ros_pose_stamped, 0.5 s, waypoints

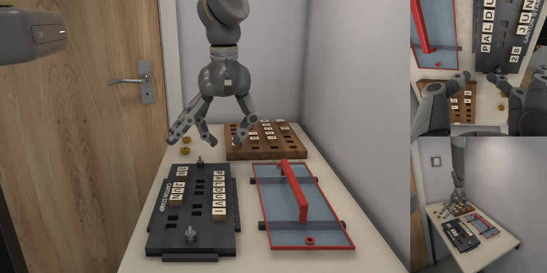R 488 55 95, 0 1 -100, -98 20 0, 34, tips 0 -30 175, 30 120 161, 0 28 178, -30 123 159. Camera 347 -590 354, 13 92 -36, 99 -16 -4
pose: {position: {x: 0.4878, y: 0.0546, z: 0.0952}, orientation: {x: -0.634, y: 0.773, z: 0.003, w: 0.001}}
gripper: {position: 0.0341}
thumb: {thumb_x: 0.0000, thumb_y: -0.0298, thumb_z: 0.1754}
index: {index_x: 0.0303, index_y: 0.1205, index_z: 0.1608}
middle: {middle_x: 0.0000, middle_y: 0.0275, middle_z: 0.1776}
ring: {ring_x: -0.0303, ring_y: 0.1225, ring_z: 0.1588}

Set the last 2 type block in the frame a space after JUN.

pose: {position: {x: 0.5894, y: 0.1595, z: 0.0953}, orientation: {x: -0.634, y: 0.773, z: 0.006, w: 0.010}}
gripper: {position: 0.0260}
thumb: {thumb_x: 0.0000, thumb_y: -0.0254, thumb_z: 0.1748}
index: {index_x: 0.0303, index_y: 0.1237, index_z: 0.1574}
middle: {middle_x: 0.0000, middle_y: 0.0209, middle_z: 0.1764}
ring: {ring_x: -0.0303, ring_y: 0.1226, ring_z: 0.1582}
